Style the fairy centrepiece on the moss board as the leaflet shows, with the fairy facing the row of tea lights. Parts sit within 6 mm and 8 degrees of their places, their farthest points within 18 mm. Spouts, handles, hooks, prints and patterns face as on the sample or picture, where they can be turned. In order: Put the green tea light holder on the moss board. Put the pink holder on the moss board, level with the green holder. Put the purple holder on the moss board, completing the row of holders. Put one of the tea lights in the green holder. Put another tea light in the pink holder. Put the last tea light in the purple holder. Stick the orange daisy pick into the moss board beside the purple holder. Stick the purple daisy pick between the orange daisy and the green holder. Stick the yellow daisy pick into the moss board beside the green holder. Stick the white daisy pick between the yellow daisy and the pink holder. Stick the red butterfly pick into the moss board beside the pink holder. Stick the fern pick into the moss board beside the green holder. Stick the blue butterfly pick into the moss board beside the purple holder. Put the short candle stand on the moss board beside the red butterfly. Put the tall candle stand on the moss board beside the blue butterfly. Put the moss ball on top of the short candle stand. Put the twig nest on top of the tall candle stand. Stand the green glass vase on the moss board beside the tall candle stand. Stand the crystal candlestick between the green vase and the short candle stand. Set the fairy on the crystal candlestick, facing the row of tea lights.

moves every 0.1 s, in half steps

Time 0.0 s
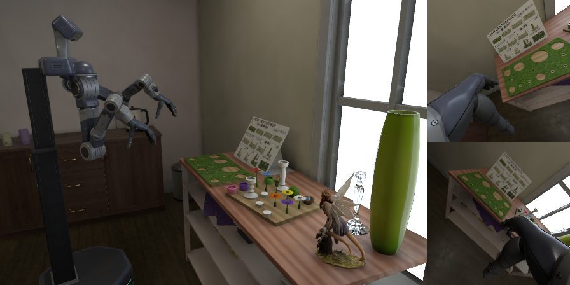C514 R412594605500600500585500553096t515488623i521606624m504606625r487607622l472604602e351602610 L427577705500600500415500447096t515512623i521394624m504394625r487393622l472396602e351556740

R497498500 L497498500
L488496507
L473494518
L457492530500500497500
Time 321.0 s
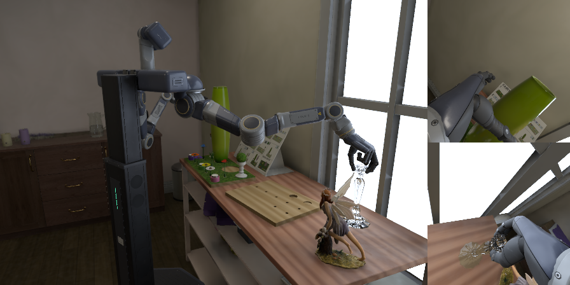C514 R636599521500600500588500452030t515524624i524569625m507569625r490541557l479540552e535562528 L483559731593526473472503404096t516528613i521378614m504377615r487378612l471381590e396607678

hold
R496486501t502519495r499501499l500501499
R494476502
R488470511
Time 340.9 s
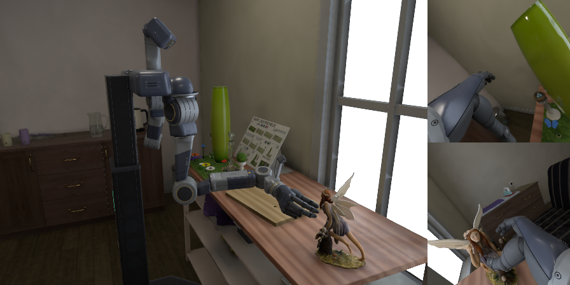C514 R583618479585534460463485408062t515508624i523585626m507585626r490540566l479539559e473617519 L461567729524588541455548424096t515528613i521378614m504377615r487378612l471381590e414604663

R526510485
R526510485
R526510485
R526510485
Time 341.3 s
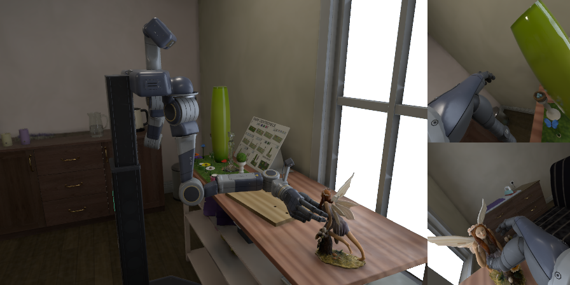C514 R589621476585534460463485408062t515508624i523585626m507585626r490540566l479539559e479616513 L461567729524588541455548424096t515528613i521378614m504377615r487378612l471381590e414604663

R519508488
R512506493
hold
R500500497
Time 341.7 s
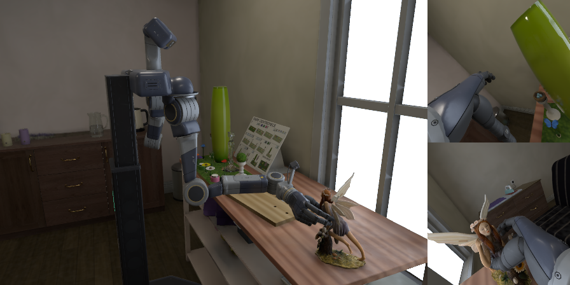C514 R592622474585534460463485408062t515508624i523585626m507585626r490540566l479539559e483615511 L461567729524588541455548424096t515528613i521378614m504377615r487378612l471381590e414604663

R499498498
hold
Rt500504500i500497500m500496500
Rt500512500i500490500m500488500
Ri500490500m500488500
Rt499511500i500489500m500487500
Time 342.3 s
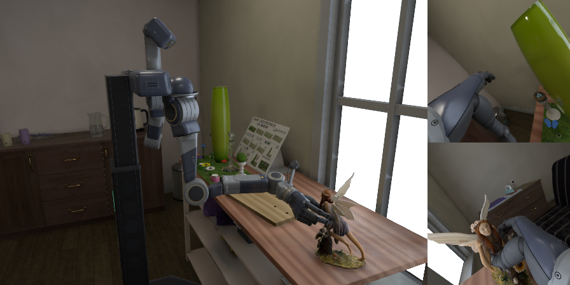C514 R592622474585534460463485408045t515516625i523578626m507576626r490540566l479539559e483615511 L461567729524588541455548424096t515528613i521378614m504377615r487378612l471381590e414604663

Rt500498500i500487500m500488500
Rt501507499i500496499m499496498
Rt504525494i499491497m499490495r500501498l500501498
Rt506543484i498486494m499486492r500500497l501500497
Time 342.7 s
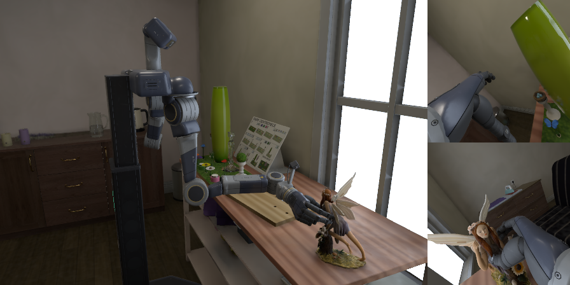C514 R592622474585534461463485408036t514519624i523569625m506570625r490540565l479539559e483615511 L461567729524588541455548424096t515528613i521378614m504377615r487378612l471381590e414604663

Rt506542483i498483494m499482492
Rt505543482i498477493m499477491r500500497l501500497
Rt505541483m499476491r500500497
Rl500500498
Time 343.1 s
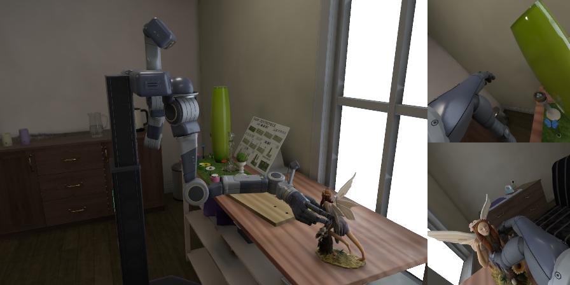C514 R592622474585534460463485408032t514523624i524569625m506571625r490540562l479539555e483615511 L461567729524588541455548424096t515528613i521378614m504377615r487378612l471381590e414604663

Rt505536486i498481494m500480493r500500497l500500498
R499494498t505531489i498485495m500484494l500500498
R499490498r500501497l500501498
R497486500t505531490l500501498
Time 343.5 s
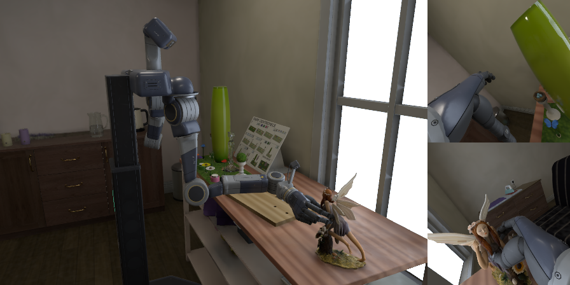C514 R593622474585534460463485408033t514521624i524568625m506570625r490540559l479540553e483615511 L461567729524588541455548424096t515528613i521378614m504377615r487378612l471381590e414604663

R497484500
R497480500i498486496r500501498l500501499
R497476500t506536487i498483495m499482493l500501499
R497478500t506540484i498481494m499480492r500501499
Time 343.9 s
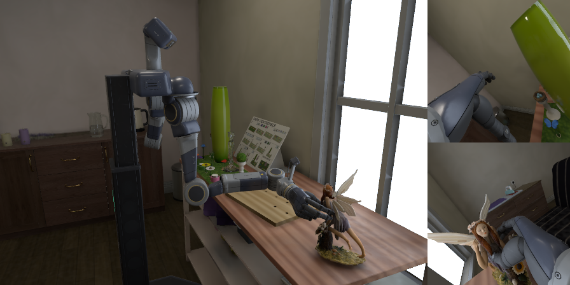C514 R592618474585534461463485408033t514521624i523568625m506570625r490541556l478541551e483615511 L461567729524588541455548424096t515528613i521378614m504377615r487378612l471381590e414604663

R497482500t507544481i498479493m499478491r499502499
R497486500i498479492
R499490498
hold
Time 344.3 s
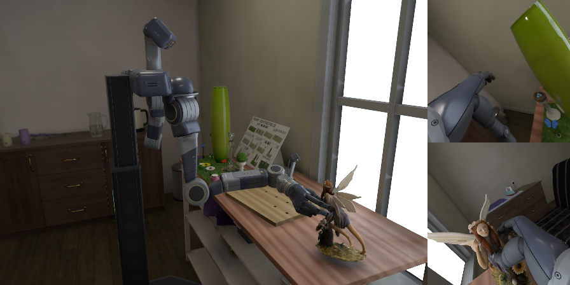C514 R592615474585534460463485408032t514522624i524568625m506570625r490543556l478541551e483615511 L461567729524588541455548424096t515528613i521378614m504377615r487378612l471381590e414604663

hold
hold
hold
hold
R497490500
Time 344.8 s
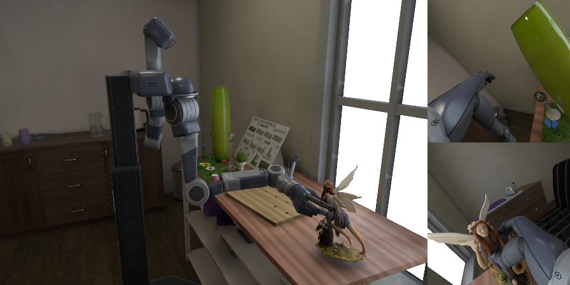C514 R593615474585534460463485408032t514522624i524568625m506570625r490543556l478541551e483615511 L461567729524588541455548424096t515528613i521378614m504377615r487378612l471381590e414604663

R497484502
R495478506
R492474516
R489472528500498497500
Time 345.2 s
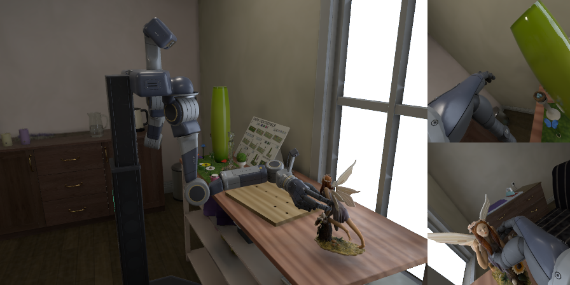C514 R592611477585534461463486408032t514522624i524568625m506570625r490543556l478541551e484615511 L461567729524588541455548424096t515528613i521378614m504377615r487378612l471381590e414604663

R483474540500496497500
R480476550500496500500e490504507
R479478558500494500500e489504508
R476480561500490500500e481504514
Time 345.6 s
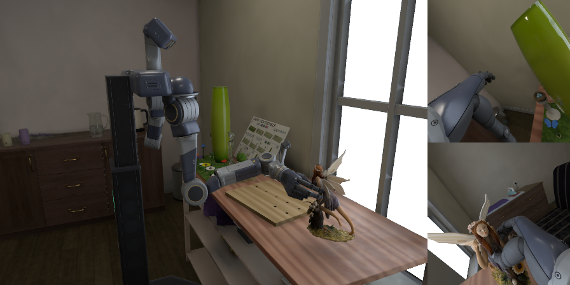C514 R588606489587534465468486407032t514522624i524568625m506570625r490543556l478541551e481616513 L461567729524588541455548424096t515528613i521378614m504377615r487378612l471381590e414604663

R476480561500486500500
R477478560500484497500
R478478561500484497500
R477480560500484500500
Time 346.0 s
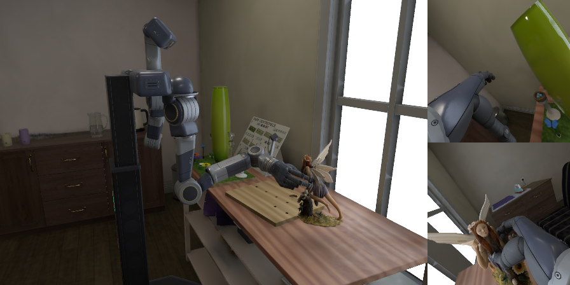C514 R583602503591534475479486403032t514522624i524568625m506570625r490543556l478541551e475617518 L461567729524588541455548424096t515528613i521378614m504377615r487378612l471381590e414604663

R477480560500482500500
R477480560499482498500
R476480558499482498500
R476480558502482499500
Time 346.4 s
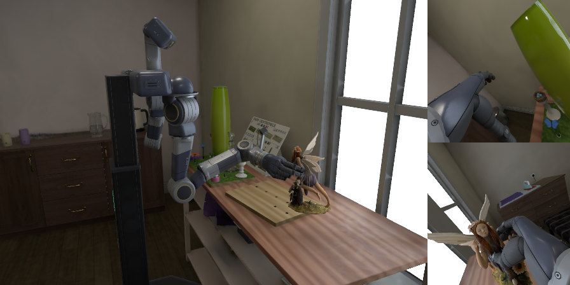C514 R578598517593534488492485401032t514522624i524568625m506570625r490543556l478541551e468618523 L461567729524588541455548424096t515528613i521378614m504377615r487378612l471381590e414604663

R477480560502482499500
R477480560499482498500
R477480560499482498500
R479480558502482499500
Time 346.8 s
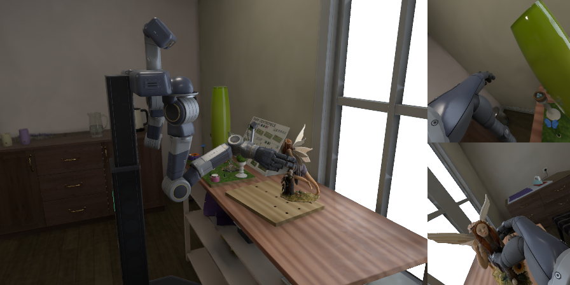C514 R573593531594533500506485401032t514522624i524568625m506570625r490543556l478541551e463617526 L461567729524588541455548424096t515528613i521378614m504377615r487378612l471381590e414604663

R479480558502482499500
R477480560500482500500
R478478557500482500500
R479480558502482499500t508543481i497479492
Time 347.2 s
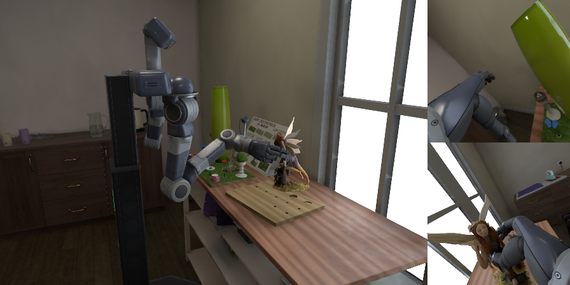C514 R569589545593534513519485403032t514522624i524568625m506570625r490543556l478541551e462617525 L461567729524588541455548424096t515528613i521378614m504377615r487378612l471381590e414604663

R479480558500482497500
R479480558499482498500
R479478558500482500500
R479480558502482499500e556500478
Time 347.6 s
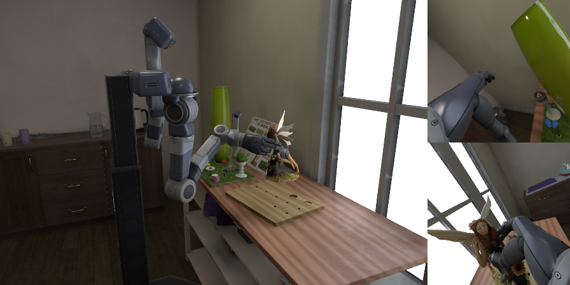C514 R564585560591533526532485406032t516522624i523568625m505570625r490543556l478541551e468618522 L461567729524588541455548424096t515528613i521378614m504377615r487378612l471381590e414604663

R479480558502482499500e568498477
R479480556500482500500e576494481
R479478558500482500500
R479480558500482500500
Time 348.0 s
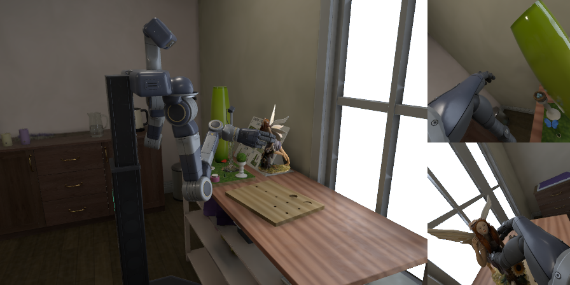C514 R559581573586533538544485412032t516522624i523568625m505570625r490543556l478541551e484616519 L461567729524588541455548424096t515528613i521378614m504377615r487378612l471381590e414604663

R479480558500482500500
R479478558502482499500
R479480556502482499500
R487486532
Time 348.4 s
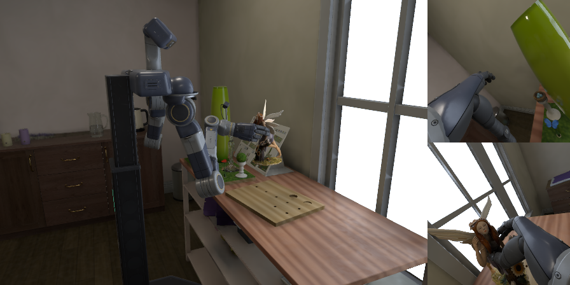C514 R555577587581533549555485418032t516522624i523568625m505569625r490543556l478541551e496613523 L461567730524588541455548424096t515528613i521378614m504377615r487378612l471381590e414604663

hold
Rt504543481i498478492
hold
hold
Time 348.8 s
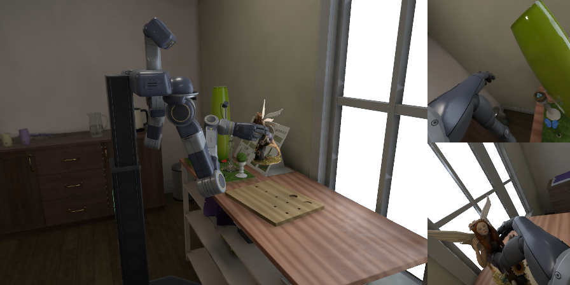C514 R555577587581533549555485418032t515522624i523568625m505570625r490543556l478541551e497613523 L461567729524588541455548424096t515528613i521378614m504377615r487378612l471381590e414604663

hold
R492490523500492500500
R489482548501484502500e542482523
R484480559501482502500e547478530
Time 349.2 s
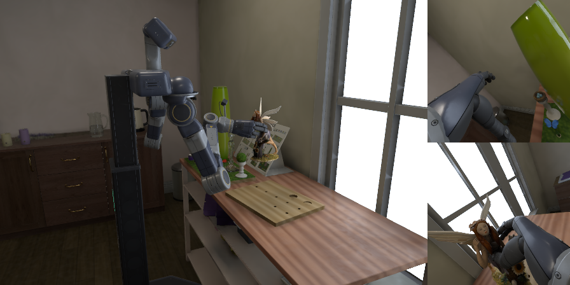C514 R553575594577533555562486423032t515522624i523568625m505570625r490543556l478541551e501611526 L461567729524588541455548424096t515528613i521378614m504377615r487378612l471381590e414604663

R482480559502482499500e538480534
R479478558502482499500e532482536
R478478557502482499500e530480537
R479478558500482500500
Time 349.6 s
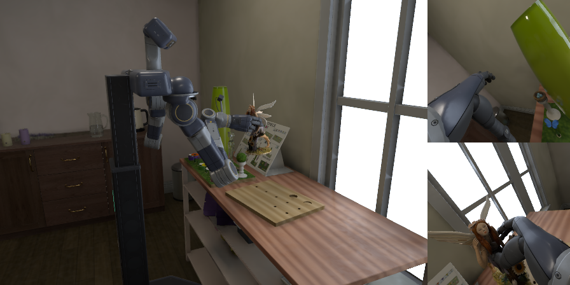C514 R549571609569533565572485432032t515522624i523568625m505570625r490543556l478541551e509607534 L461568730524588541455548424096t515528613i521378614m504377615r487378612l471381590e414604663

R480478557500482500500
R482478559502484499500
R482478559502486499500
R480478560502486499500
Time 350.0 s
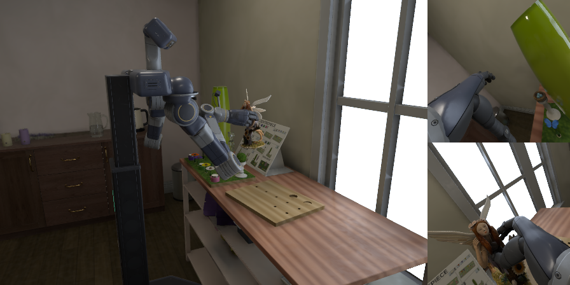C514 R545567623561533572579485440032t515522624i523568625m505570625r490543556l478541551e513602544 L461567730524588541455548424096t515528613i521378614m504377615r487378612l471381590e414604663

R479478558502490499500e518470547
R479478558500494500500
R480480560500494500500
R480480560
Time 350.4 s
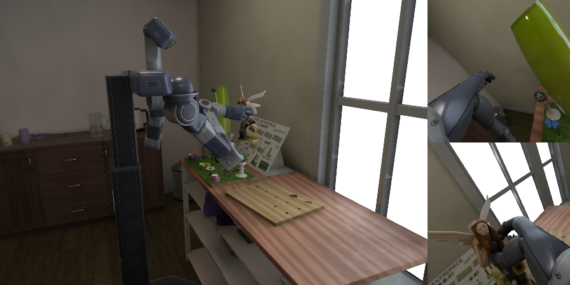C514 R540563637557533575582485445032t515522624i523568625m505570625r490543556l478541551e516596555 L461567730524588541455548424096t515528613i521378614m504377615r487378612l471381590e414604663

R479478558
R477478560e496462558
R477480560
R476478558
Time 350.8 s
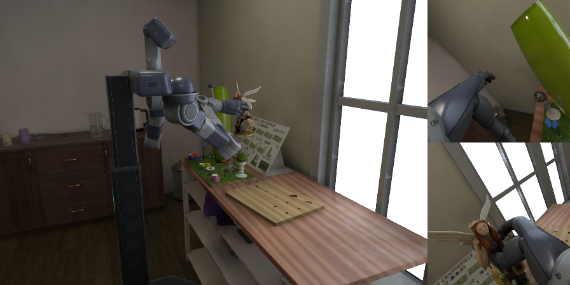C514 R536559651557533575582485444032t515522624i523568625m505570625r490543556l478541551e514588568 L461568730524588541455548424096t515528613i521378614m504377615r487378612l471381590e414604663

R476478558
R474478559
R473480558
R472480556e475460546
